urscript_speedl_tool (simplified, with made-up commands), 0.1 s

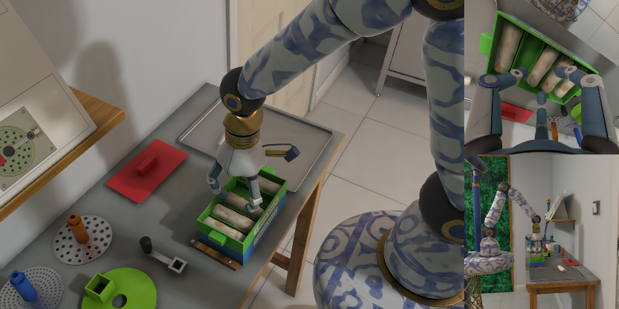R 13 655 527, -1 100 -1, -54 -1 -84, 51, tips 0 -33 147, 29 17 147, -28 17 147. Base. Camera 754, -1 72 70, 100 1 0

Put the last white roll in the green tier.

speedl(in_tool([-0.158, -0.142, -0.057, 0.00, -0.03, 1.07]), a=5)
rq_move(164)
set_thumb([0.000, 0.000, 0.000])
set_index([0.000, 0.000, 0.000])
set_middle([0.000, 0.000, 0.000])
set_base([0.000, 0.000, 0.00])
